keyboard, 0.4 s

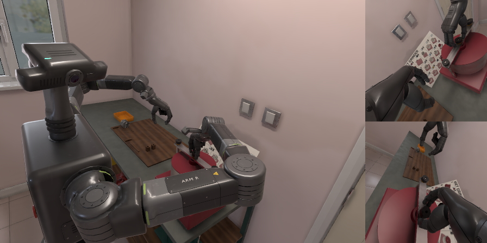R 99 527 782, -1 100 0, -27 0 96, 38, tips 15 20 125, 24 74 126, 6 73 125, -10 40 63, -22 39 57. L -74 465 960, 0 100 0, -99 0 -15, 41, tips 15 -19 124, 24 -75 126, 7 -75 125, -10 -40 66, -22 -39 60. Base. Camera 812, 4 43 90, 100 -8 0

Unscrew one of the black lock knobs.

R> s1 e33 ring 0 0 2 little 0 0 2
